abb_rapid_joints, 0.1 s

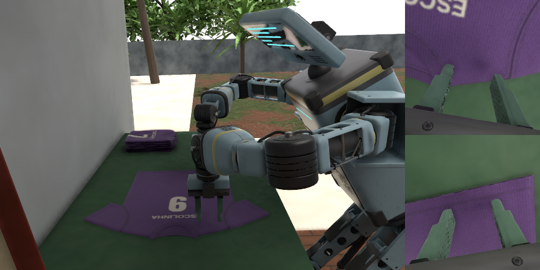R joints 124 47 -104 110 -91 79 -27, 481 -222 35, -1 -1 -100, -100 1 1, 46. L joints 122 46 -100 110 88 -81 -26, 484 207 39, 0 0 -100, -100 1 0, 46. Torso joints 362. Base. Camera 496 1131 539, 0 -96 -27, -100 1 -3
T_ROB_R: MoveAbsJ [124.5,47.0,-104.1,110.4,-91.0,79.3,-26.5], vmax, fine, tool0;
T_ROB_R: g_MoveTo 46.0;
T_ROB_L: MoveAbsJ [121.9,45.5,-100.0,110.1,88.1,-81.1,-26.2], vmax, fine, tool0;
T_ROB_L: g_MoveTo 46.4;
Set_torso [362.2];
Set_base [0.0,0.0,0.0];

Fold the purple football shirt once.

T_ROB_R: MoveAbsJ [123.4,46.9,-104.4,110.3,-92.2,78.3,-26.4], vmax, fine, tool0;
T_ROB_L: MoveAbsJ [120.9,45.5,-100.3,110.0,87.0,-80.2,-26.2], vmax, fine, tool0;
Set_base [-0.3,0.1,0.0];
